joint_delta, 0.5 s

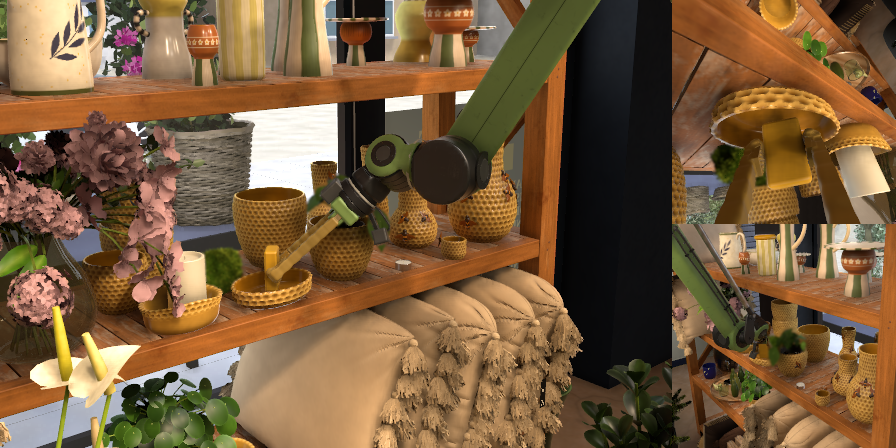R joints -16 34 147 30 50 137, 787 314 53, 50 55 -67, -74 68 0, 41. Torso joints 207. Camera -232 1081 450, 73 -64 -25, -66 -75 -1

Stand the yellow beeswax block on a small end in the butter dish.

R499515515499500501514
